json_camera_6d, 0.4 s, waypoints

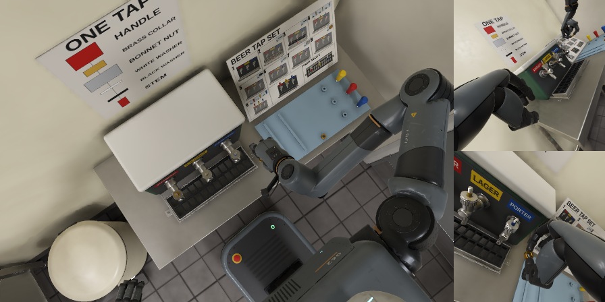R 110 22 1128, 0 19 98, -51 -85 16, 4, tips 17 32 107, 25 59 109, 6 45 64, -13 42 57. L -261 414 1070, 6 -36 93, -6 93 36, 22, tips 17 -27 123, 25 -66 124, 6 -66 125, -14 -66 121. Base. Camera 2107, 0 -19 -98
{"right": {"position": [0.110, 0.022, 1.128], "rotation": [-0.863, 0.495, -0.099, -0.505, -0.848, 0.161], "gripper": 0.004, "thumb": [0.017, 0.032, 0.107], "index": [0.025, 0.059, 0.109], "middle": [0.006, 0.045, 0.064], "ring": [-0.013, 0.042, 0.057]}, "left": {"position": [-0.261, 0.414, 1.070], "rotation": [0.997, 0.077, -0.029, -0.061, 0.930, 0.363], "gripper": 0.022, "thumb": [0.017, -0.027, 0.123], "index": [0.025, -0.066, 0.124], "middle": [0.006, -0.066, 0.125], "ring": [-0.014, -0.066, 0.121]}, "base": [0.000, 0.000, 0.000]}

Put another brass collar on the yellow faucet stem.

{"right": {"position": [-0.032, 0.056, 1.087], "rotation": [-0.821, 0.560, -0.112, -0.571, -0.808, 0.148], "gripper": 0.000, "thumb": [0.018, 0.036, 0.105], "index": [0.025, 0.054, 0.106], "middle": [0.006, 0.045, 0.064], "ring": [-0.013, 0.042, 0.057]}, "left": {"position": [-0.261, 0.414, 1.071], "rotation": [0.997, 0.077, -0.029, -0.061, 0.930, 0.364], "gripper": 0.023, "thumb": [0.017, -0.027, 0.123], "index": [0.025, -0.066, 0.124], "middle": [0.006, -0.066, 0.125], "ring": [-0.014, -0.066, 0.121]}, "base": [0.000, 0.000, 0.000]}
